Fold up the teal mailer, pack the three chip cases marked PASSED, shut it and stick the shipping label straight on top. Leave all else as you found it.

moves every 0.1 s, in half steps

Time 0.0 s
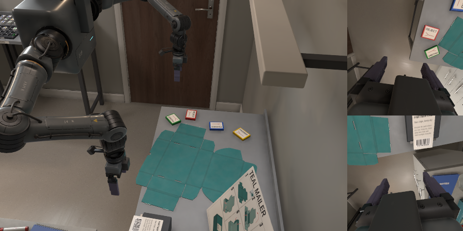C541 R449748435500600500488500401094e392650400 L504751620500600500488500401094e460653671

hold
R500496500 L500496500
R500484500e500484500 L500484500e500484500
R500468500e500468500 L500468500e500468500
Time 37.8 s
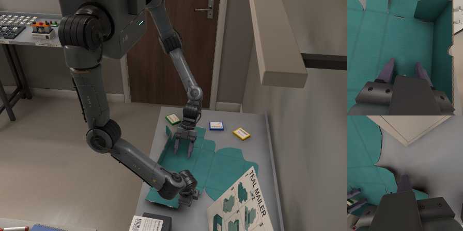C541 R515796451510594533472534410000e441697444 L509795514481581445405500532056e494694605

R512486532517500495500
R508472520
R508466526
R506466530497500501500
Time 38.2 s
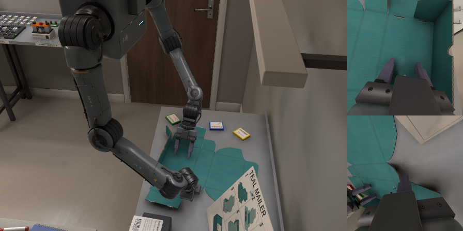C541 R518791457512591539473541413000e441697446 L509795514481581445405500532056e494694605

R509468533488500504500
R512472538479500505500
R512482543474500508500
R513494545471500509500
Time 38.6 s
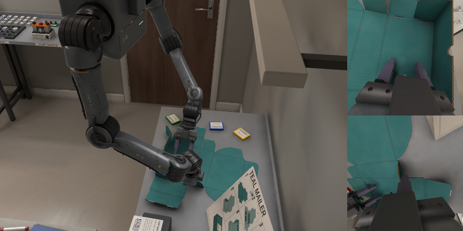C541 R520785465508596526471528408000e438699452 L509795514481581445405500532056e494694605

R513504545469500510500
R512514543469500510500
R510520538474500508500
R510524531481500506500
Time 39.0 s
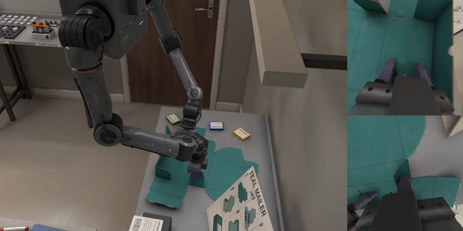C541 R523787475501600505470505405000e444698454 L509795514481581445405500532056e494694605

R506530524490500503500
R505532521
R502532513
R501528509
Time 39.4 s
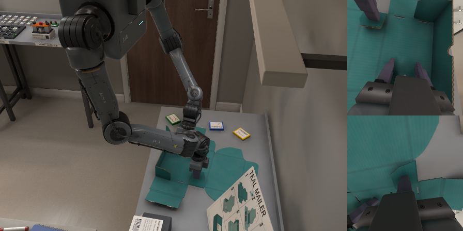C541 R525794479500600500470500405000e450698455 L509795514481581445405500532056e494694605

R501516503
R500502500
R501484496
R505464491
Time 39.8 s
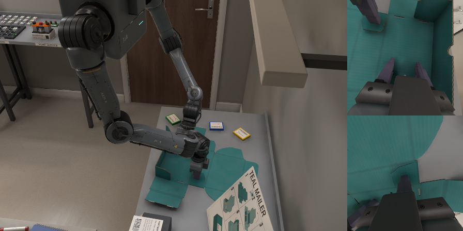C541 R525794480500600500470500405000e450697456 L509795514481581445405500532056e494694605

R522450480
R541448468
R556468456
R555498448
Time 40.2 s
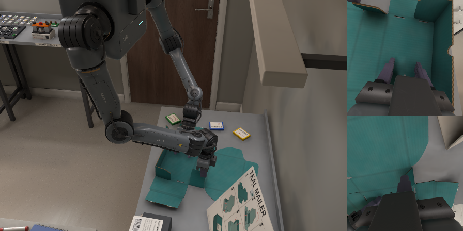C541 R533785473500600500470501405000e453697455 L509795514481581445405500532056e494694605

R533516450
R508518460
R486514480
R480506497
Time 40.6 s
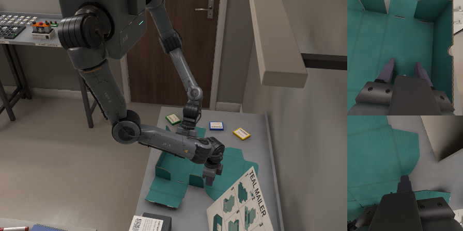C541 R536788465500600500470500405000e458695453 L509795514481581445405500532056e494694605

R479494505498500495500e471508487
R483484505497500490500
R480478501496500488500
R473476505496500488500
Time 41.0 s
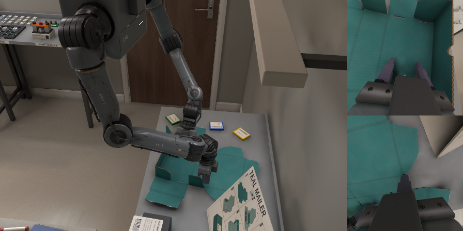C541 R533785466507600498470500405000e450697449 L509795514481581445405500532056e494694605

R462474510495500485500
R455476512493500483500
R443484516493498483500
R438492518493498483500
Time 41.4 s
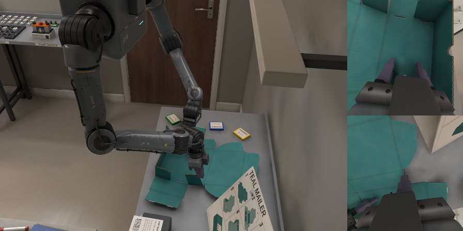C541 R527778468521597494470500405000e436696441 L509795514481581445405500533056e494694606

R431504520493500483500
R431512520496500482500
R434520517495500483500
R442528513495500485500
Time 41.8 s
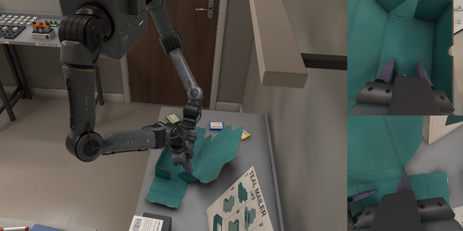C541 R515776473536593490470501405000e428691427 L509795514481582445405500533056e494694606

R461534507495498492500
R481534500497498497500 L497516503
R498528493499500497500 L498502516
L502482537502498501494
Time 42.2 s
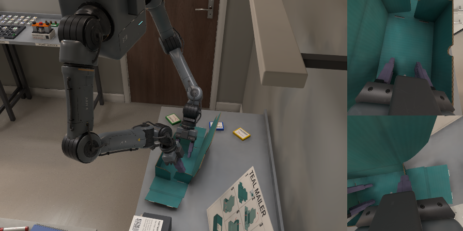C541 R508778475540591489471501404000e427690425 L509795514481582445405500533056e494694607

L513460571500496500500
L526448592
L535462610
L545480612497500501500
